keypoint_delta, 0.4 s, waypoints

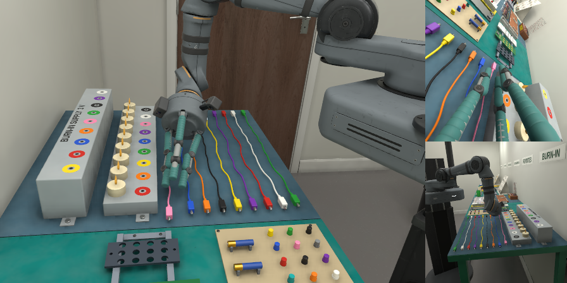R -55 370 577, -5 42 -90, -2 -91 -42, 22. Base. Camera 415, 3 44 90, 100 -6 0

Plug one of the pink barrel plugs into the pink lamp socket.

R497515460502501501503501500 B500500500
